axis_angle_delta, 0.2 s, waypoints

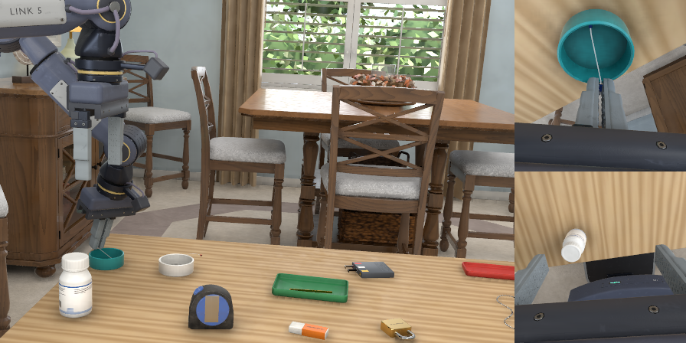R 437 89 273, 0 0 -100, 0 -100 0, 110. L 306 400 43, -31 14 -94, -60 -80 8, 3. Camera 789 -786 460, -13 97 -20, 99 14 5

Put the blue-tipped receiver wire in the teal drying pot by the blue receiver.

right position: 0.0 0.0 0.0; rotation: 0.74 -0.67 0.02 0.1
left position: 0.8 -0.4 -0.5; rotation: -0.36 -0.91 0.18 9.9; gripper: 0.5
